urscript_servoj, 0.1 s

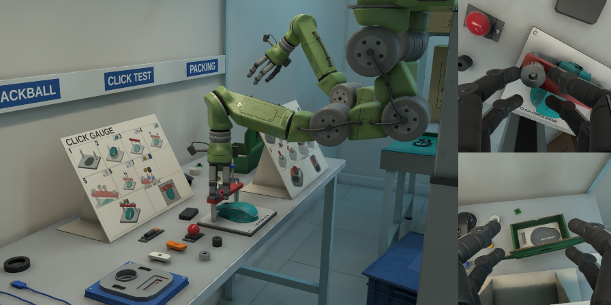R joints 22 0 75 69 58 -129 127, 603 -352 365, 67 -6 -74, -9 -100 0, 74, tips 18 -45 146, 18 45 147, -18 45 147, -18 -45 147. L joints 2 -30 96 35 46 -128 159, 472 210 100, 0 0 -100, 42 -91 0, 28, tips 19 21 146, 18 -23 147, -18 -21 146, -18 21 147. Torso joints 717. Base. Camera -142 1380 562, 43 -86 -25, -89 -45 1
servoj([0.3766, 0.0008, 1.3092, 1.2067, 1.0129, -2.2591, 2.2121]) # right
rq_move(105) # right
set_thumb([0.018, -0.045, 0.146]) # right
set_index([0.018, 0.045, 0.147]) # right
set_middle([-0.018, 0.045, 0.147]) # right
set_ring([-0.018, -0.045, 0.147]) # right
servoj([0.0316, -0.5205, 1.6837, 0.6189, 0.7949, -2.2327, 2.7681]) # left
rq_move(198) # left
set_thumb([0.019, 0.021, 0.146]) # left
set_index([0.018, -0.023, 0.147]) # left
set_middle([-0.018, -0.021, 0.146]) # left
set_ring([-0.018, 0.021, 0.147]) # left
set_torso([0.717])
set_base([0.000, 0.000, 0.0000])

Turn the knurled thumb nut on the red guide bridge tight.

rq_move(104) # right
servoj([0.0316, -0.5199, 1.6833, 0.6188, 0.7952, -2.2326, 2.7673]) # left
rq_move(206) # left
set_thumb([0.019, 0.017, 0.146]) # left
set_index([0.018, -0.023, 0.146]) # left
set_middle([-0.018, -0.017, 0.146]) # left
set_ring([-0.018, 0.017, 0.147]) # left
set_base([0.000, 0.000, -0.0002])
